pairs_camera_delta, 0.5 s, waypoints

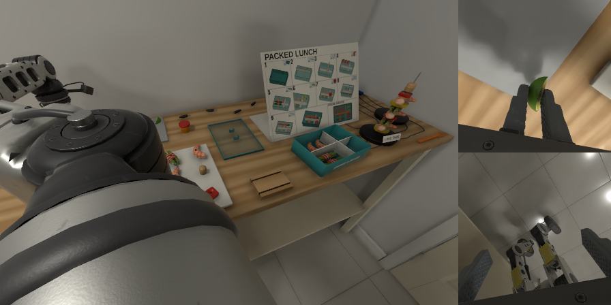R 391 234 -22, 0 73 68, 1 68 -73, 110. L -466 -41 581, 10 80 59, 68 37 -63, 17. Base. Head 59 43. Camera 426, 0 -74 -68

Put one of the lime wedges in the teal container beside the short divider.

R: position x=+0 y=+0 z=+0 | L: position x=+0 y=-49 z=-45 rotation rx=-0.1 ry=+0.0 rz=-0.1 grip=-1 | base forward=+0 left=+0 turn_left=+0.0
